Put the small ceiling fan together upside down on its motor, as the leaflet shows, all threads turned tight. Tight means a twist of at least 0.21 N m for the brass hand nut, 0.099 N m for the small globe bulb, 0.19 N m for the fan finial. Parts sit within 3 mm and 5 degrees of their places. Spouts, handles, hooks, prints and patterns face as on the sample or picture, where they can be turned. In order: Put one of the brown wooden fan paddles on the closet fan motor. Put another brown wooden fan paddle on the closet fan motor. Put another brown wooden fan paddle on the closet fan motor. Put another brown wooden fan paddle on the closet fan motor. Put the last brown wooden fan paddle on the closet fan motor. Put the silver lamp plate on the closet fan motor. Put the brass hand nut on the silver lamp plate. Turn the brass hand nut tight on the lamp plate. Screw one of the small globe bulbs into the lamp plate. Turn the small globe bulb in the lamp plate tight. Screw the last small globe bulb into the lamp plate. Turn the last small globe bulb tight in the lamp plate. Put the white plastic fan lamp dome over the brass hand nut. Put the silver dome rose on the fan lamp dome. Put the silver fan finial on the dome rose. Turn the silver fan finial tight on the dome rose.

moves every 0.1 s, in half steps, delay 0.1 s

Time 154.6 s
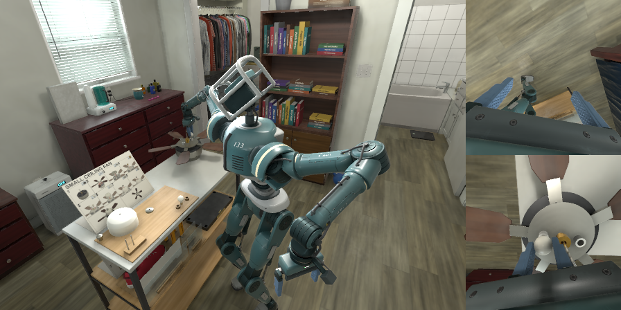C530 R416685663501600499474500403033e463596615 L539670359500600500406500467110e595590404

R500500500500392500500
R501500502500392500500
R501500502499390498500e518518509
R498500501499390498500
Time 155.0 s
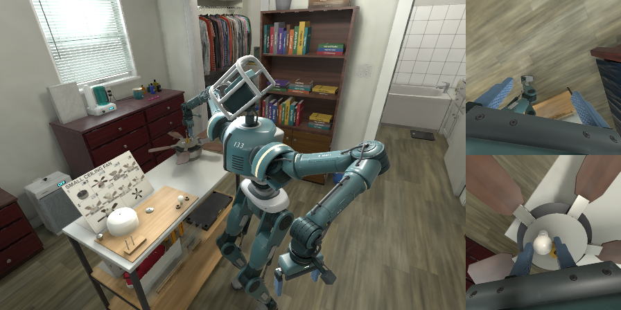C530 R416685663500600500548500412040e466598617 L539670359500600500406500467110e595590404

R500502500499392498500
R500502500500390500500
R500500500500390500500
R500500500499390498500e516516506
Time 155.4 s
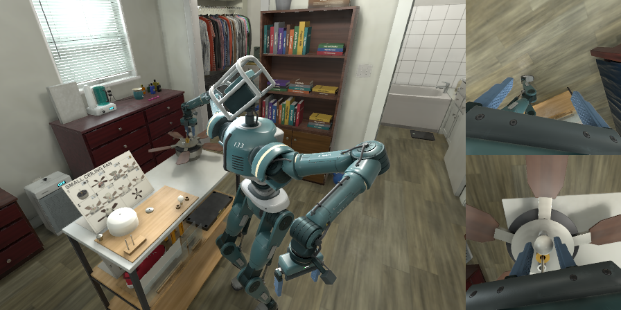C530 R415685663500600500597500477040e469601618 L539670359500600500406500467110e595590404

R500500500499392498500
R500502500499390498500
R503502501499390498500
R500500500500392500500
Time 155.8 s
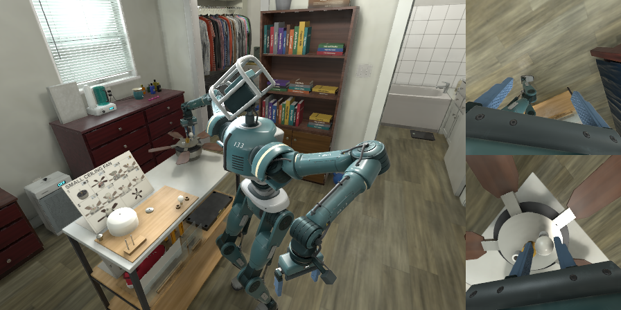C530 R416685663500600500582500557040e471605620 L539670359500600500406500467110e595590404

R500500500500390500500e513514505
R500500500497390499500
R500500500497390499500
R500500500500392500500
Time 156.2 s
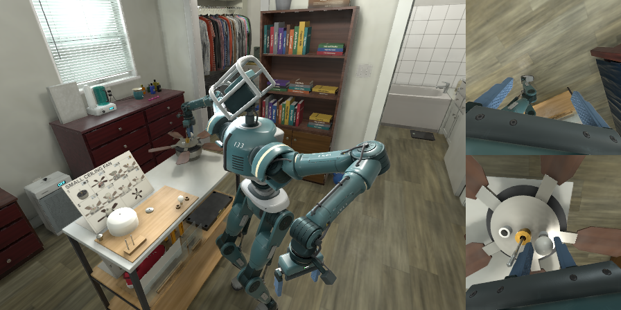C530 R416685663500600500512500599040e473607620 L539670359500600500406500467110e595590404

R500500500500390500500e509516505
R500500500499390498500
R500502500499390498500
R500502500499390498500
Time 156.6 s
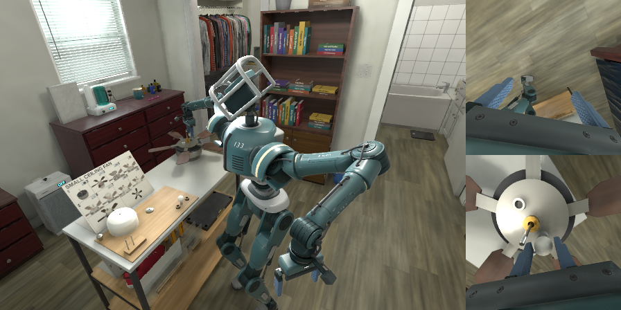C530 R416685663500600500435500576040e475610621 L539670359500600500406500467110e595590404

R499500498499390498500
R500500500499390498500e504514503
R500500500499392498500
R500500500500398500500
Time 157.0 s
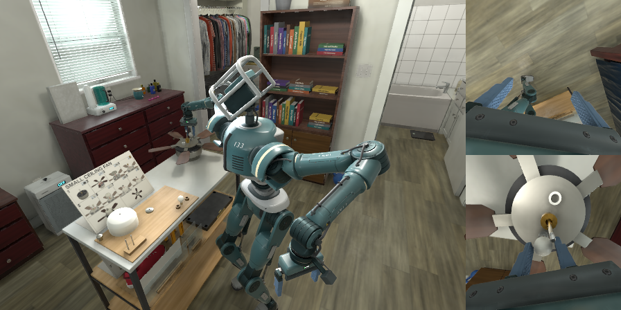C530 R415685663500600500400500503040e475612621 L539670359500600500406500467110e595590404

R500500500500436500500
hold
hold
R500500500500500500500
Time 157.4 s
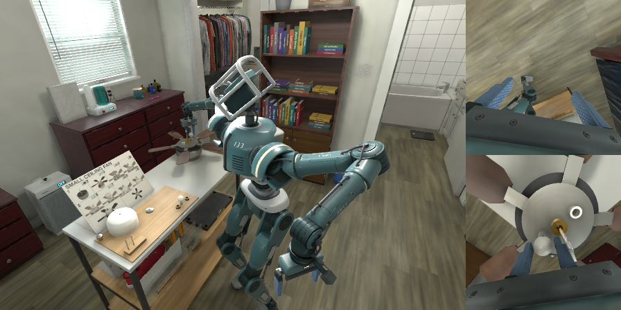C530 R416685663500600500411500455040e476613622 L539670359500600500406500467110e595590404

hold
R500500500500508500490
R500500500500546500500
R500500500500588500500e497498499
R499500498501606502500
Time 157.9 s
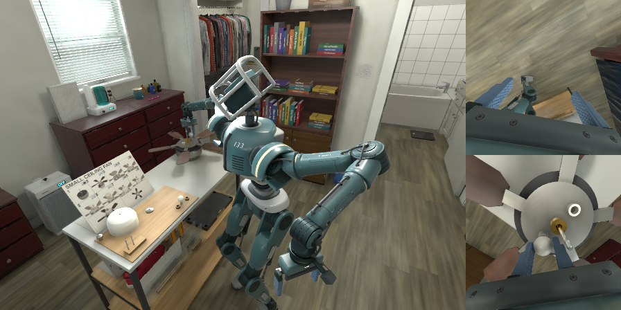C530 R416685663500600500405500469033e476612622 L539670359500600500406500467110e595590404

R499500498501610502500
R499500498501610502500
R497500499501610502500e499496498
R497500499501608502500
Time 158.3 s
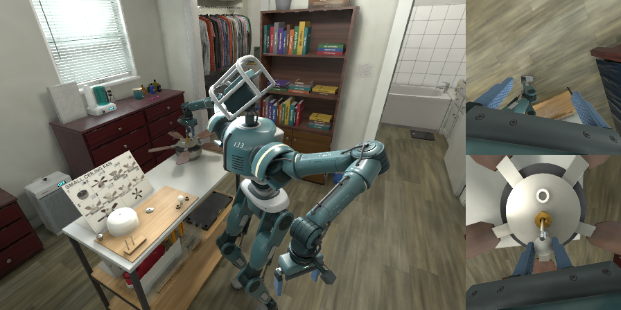C530 R416685663501600500413501549033e475611621 L539670359500600500406500467110e595590404

R497500499502610504500
R497500499502610504500
R497500499504610503500
R497500499503610501500
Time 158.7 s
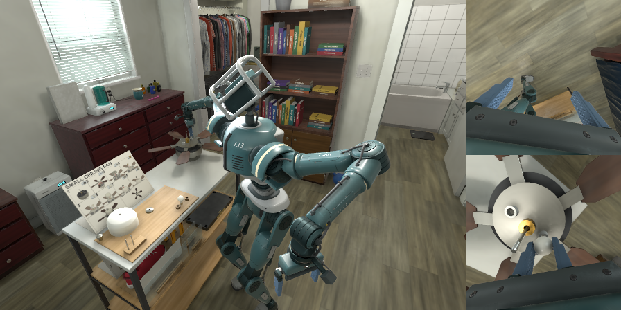C530 R416685663501600499477501597033e474609621 L539670359500600500406500467110e595590404

R498498501503608501500e496490497
R497498499503610501500
R497498499504610503500
R497498499503610501500
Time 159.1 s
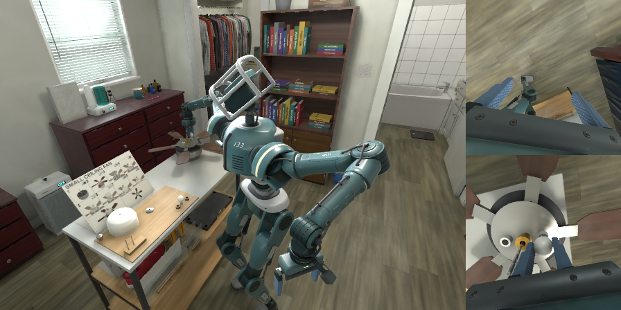C530 R416686663501600499557501582033e472606620 L539670359500600500406500467110e595590404

R498498501503608501500
R497498499503610501500e493486495
R497498499503610501500
R497498499500610500500
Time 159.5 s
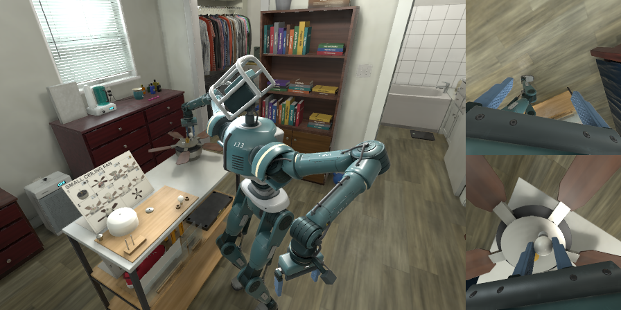C530 R416686663500600500599500513033e470603619 L539670359500600500406500467110e595590404

R497498499500610500500
R497498499503608501500e491488495
R497498499503608501500
R497498499501608502500
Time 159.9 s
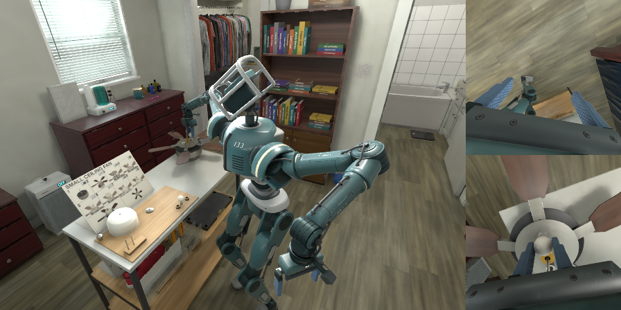C530 R416686663501600500576499435033e467600618 L539670359500600500406500467110e595590404

R497496499501610502500
R497496499502610504500
R497496499504602503500
R497496499503562501500e494494496
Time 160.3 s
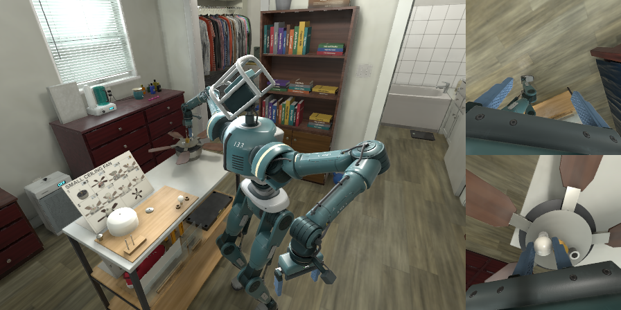C530 R416686663500600499502499400033e464597616 L539670359500600500406500467110e595590404

hold
hold
R497496499503500501500
hold
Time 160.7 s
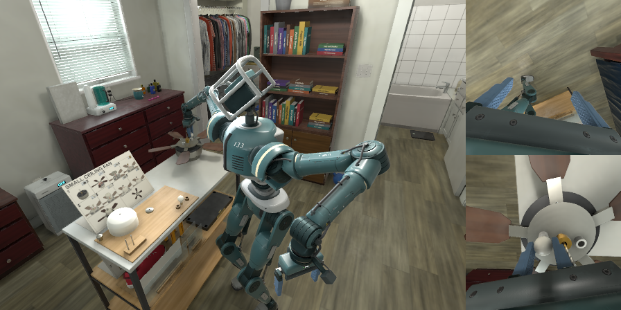C530 R416686663501600499475499403033e463597616 L539670359500600500406500467110e595590404

hold
R500500500500500500500
hold
hold
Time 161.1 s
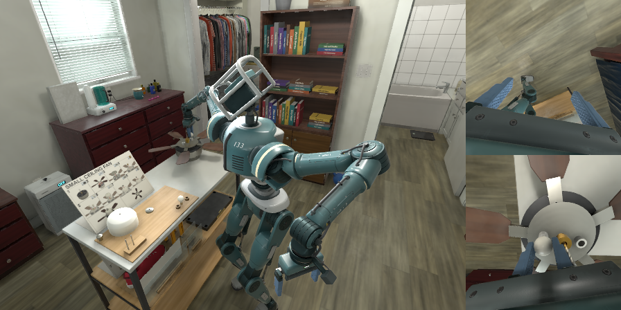C530 R416686663500600499474499404033e463597616 L539670359500600500406500467110e595590404

hold
R497498499500452500507
R497496499500406500500
R500498500500390500500
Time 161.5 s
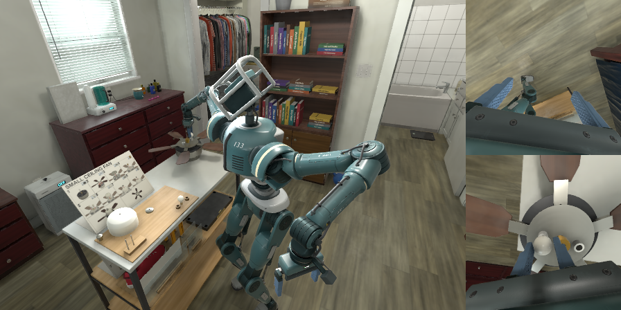C530 R415686663500600499498499400040e463597616 L539670359500600500406500467110e595590404

R500500500500390500500e520514508
R500500500499390498500
R501500502499390498500
R501500502500390500500
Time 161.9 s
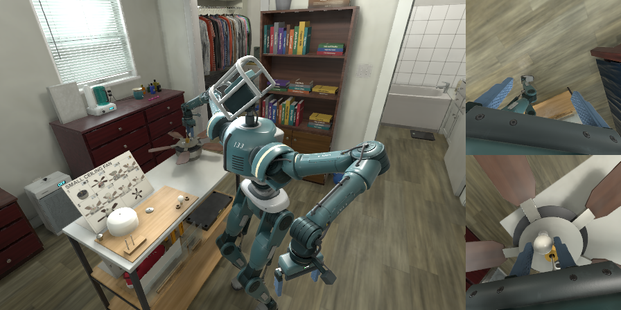C530 R415686663500600499573499432040e467600617 L539670359500600500406500467110e595590404

R500500500500392500500e517514507
R500500500499392498500
R500500500499390498500
R502500499500390500500
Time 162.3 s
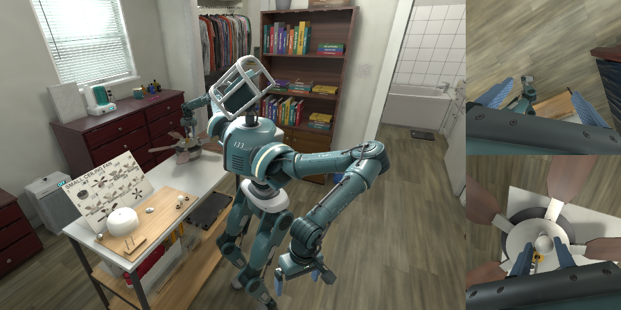C530 R415686663500600500600500508040e470603619 L539670359500600500406500467110e595590404

R500500500500390500500e514516507
R500500500499392498500
R500500500499390498500
R500500500500390500500
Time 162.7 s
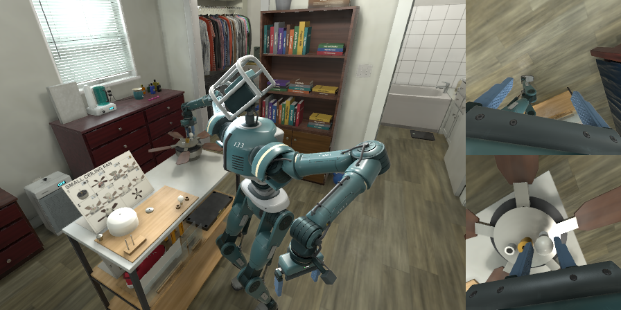C530 R415686663500600500561500579040e472606620 L539670359500600500406500467110e595590404

R500500500500390500500
R500500500499392498500e508514503
R500500500499390498500
R500502500499390498500
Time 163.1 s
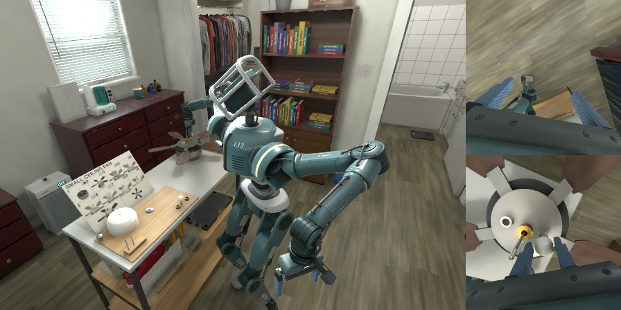C530 R415685663500600500482500598040e474608621 L539670359500600500406500467110e595590404

R502500499499390498500
R500500500497390499500e506518504
R500500500497392499500
R500502500499390498500
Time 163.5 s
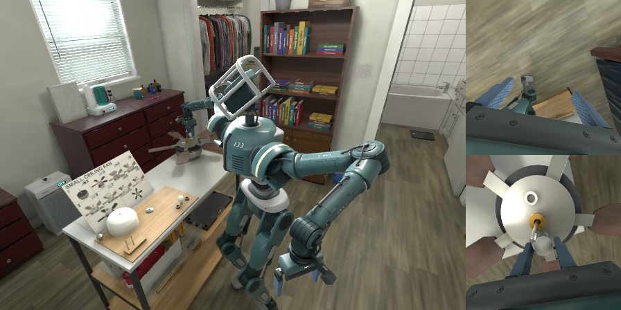C530 R416685663500600500415500552040e475611621 L539670359500600500406500467110e595590404

R500500500500390500500
R500500500500390500500
R500500500499398498500e505516502
R500500500499438498500
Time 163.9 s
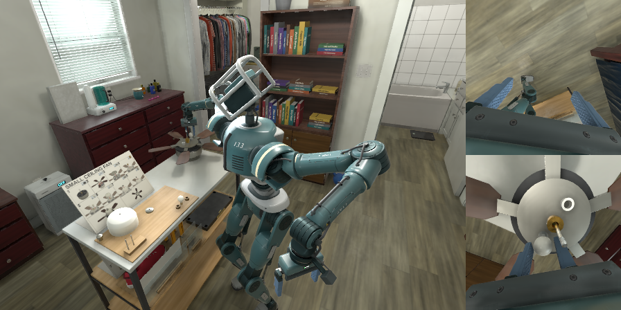C530 R416686663500600500404500472040e476612622 L539670359500600500406500467110e595590404

R500500500500478500500
R500500500
hold
R500500500500508500490
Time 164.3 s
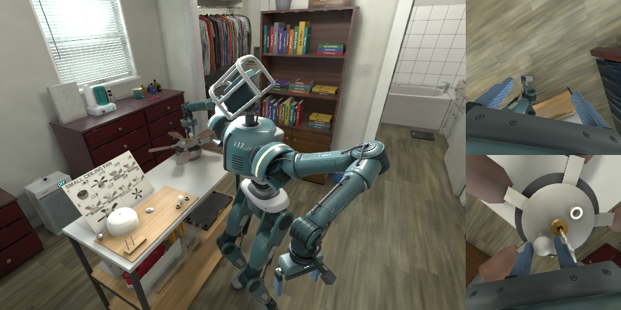C530 R416686663500600500411500455040e477614622 L539670359500600500406500467110e595590404

R500500500500546500500
R500500500500588500500
R498500501501606502500
R498500501501610502500
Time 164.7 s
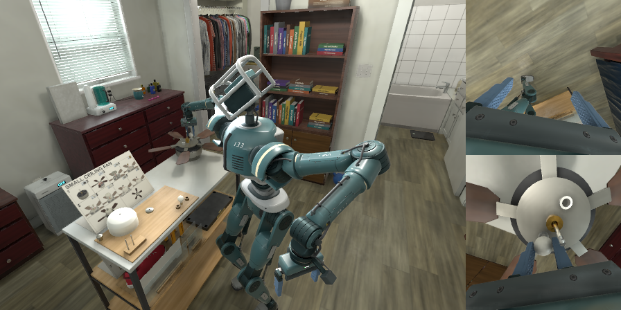C530 R416686663501600500400501498033e476613622 L539670359500600500406500467110e595590404

R497500499501610502500
R497500499501610502500e499494498
R498500501501610502500
R498500501504608503500
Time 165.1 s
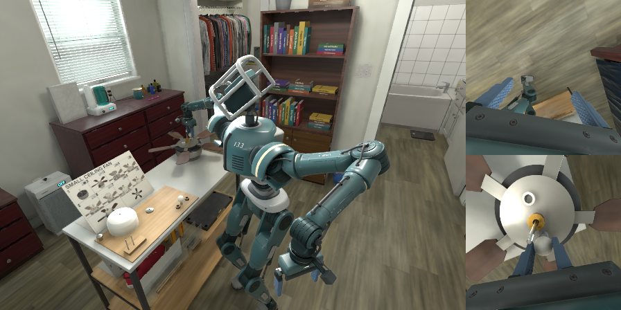C530 R416686663501600499432501573033e474611621 L539670359500600500406500467110e595590404

R498500501504610503500
R498500501504610503500e499490498
R498500501503608501500
R498500501503608501500
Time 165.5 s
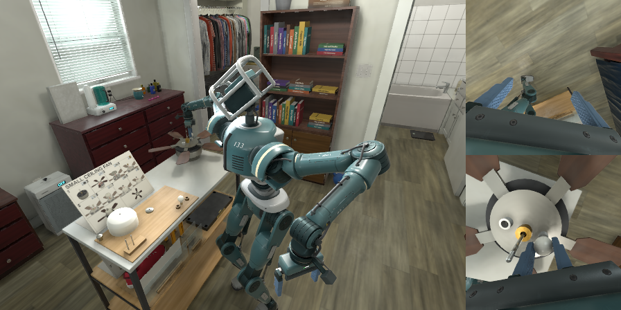C530 R416686663500600499509501600033e473609621 L539670359500600500406500467110e595590404

R497500499503610501500
R497500499503610501500
R497500499504608500500e496490497
R497500499504610500500
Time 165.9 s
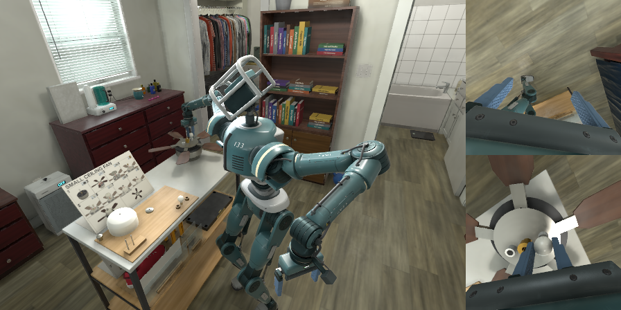C530 R416686663500600499580501561033e471606620 L539670359500600500406500467110e595590404

R497498499503610501500
R497498499501610502500
R497498499501608502500
R497498499501608502500
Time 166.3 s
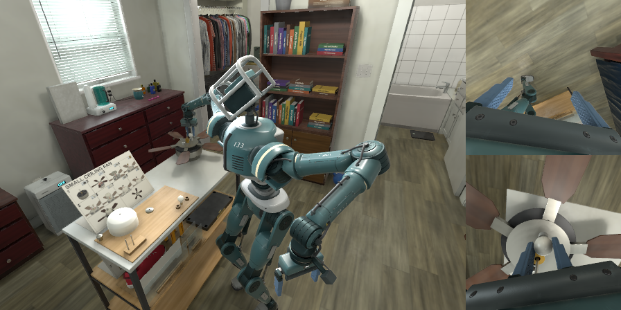C530 R416686663500600500598500481033e470603619 L539670359500600500406500467110e595590404

R497498499501610502500e488488494
R497498499501610502500
R496498497501610502500
R496498500503610501500
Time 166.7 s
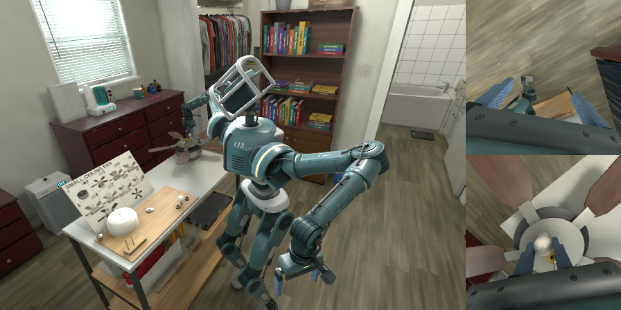C530 R416686663501600499552499415033e467600617 L539670359500600500406500467110e595590404

R496498500504608503500e490488494
R496498500504602503500
R496498500502564504500
R496498500503522501500
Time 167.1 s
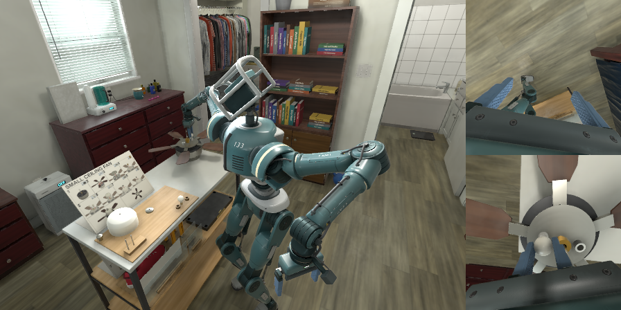C530 R416686663501600499479499402033e463598616 L539670359500600500406500467110e595590404

hold
hold
R500500500500500500500
hold
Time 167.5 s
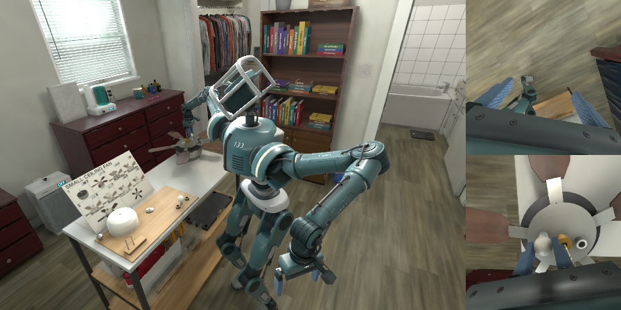C530 R416686663501600499474499403033e463598616 L539670359500600500406500467110e595590404

hold
hold
R497500499501452502507
R496498500501406502500
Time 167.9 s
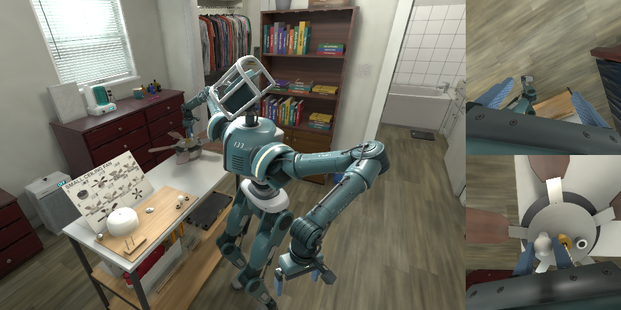C530 R416686663501600499478499402033e463598616 L539670359500600500406500467110e595590404

R498498501500390500500
R500500500499390498500e517514507
R502500499499390498500
R502500499499392498500
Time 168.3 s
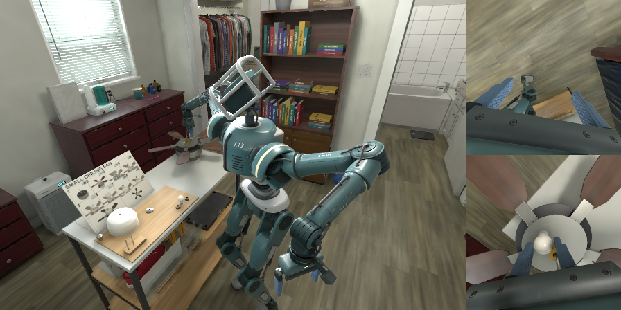C530 R415686663500600500558500418040e466600617 L539670359500600500406500467110e595590404

R501500502500392500500
R501500502500392500500e519514507
R500500500499390498500
R500500500499390498500
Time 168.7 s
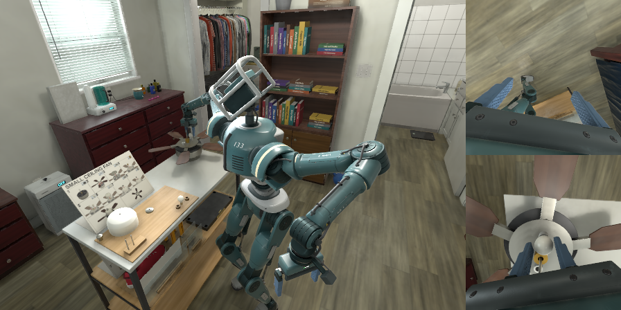C530 R416686663500600500599500488040e469602619 L539670359500600500406500467110e595590404

R500500500499392498500
R500500500500390500500e514516507
R500500500500390500500
R502500499499392498500
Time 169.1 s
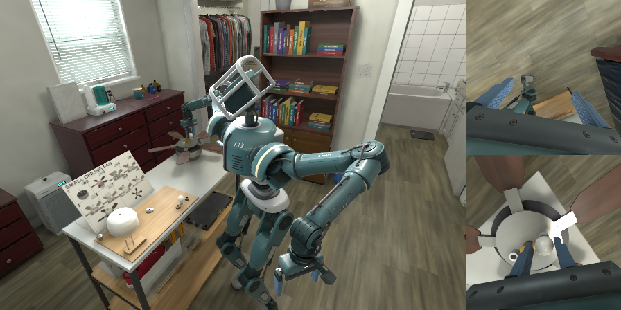C530 R415686663500600500576500565039e471605620 L539670359500600500406500467110e595590404

R500502500499390498500
R500502500499390498500
R500500500499390498500e507518505
R500500500497390499500
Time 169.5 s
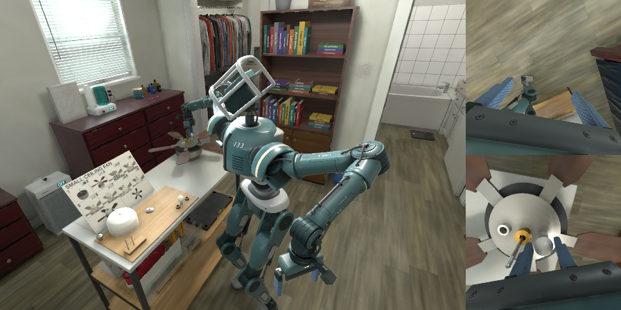C530 R415686663501600500502500600040e473608620 L539670359500600500406500467110e595590404

R501500502498392501500
R500500500500392500500
R500500500499390498500
R500500500499390498500e507512501
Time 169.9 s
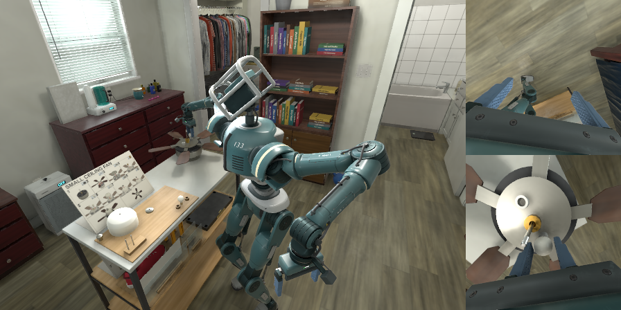C530 R416686663500600500428500569040e475610621 L539670359500600500406500467110e595590404

R499500498499390498500
R500500500499390498500
R500500500499390498500e505514502
R500500500499398498500
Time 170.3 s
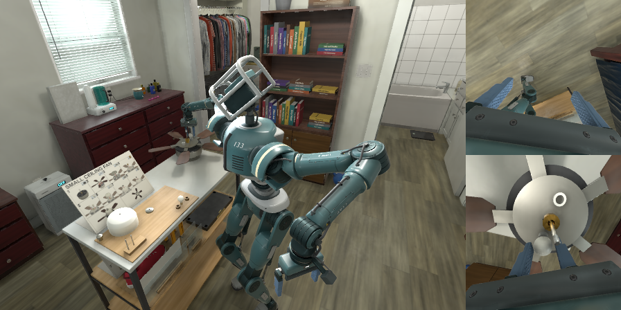C530 R416686663500600500400500492040e475612621 L539670359500600500406500467110e595590404

R500500500498438501500
R500500500500478500500
R500500500500496500500
hold
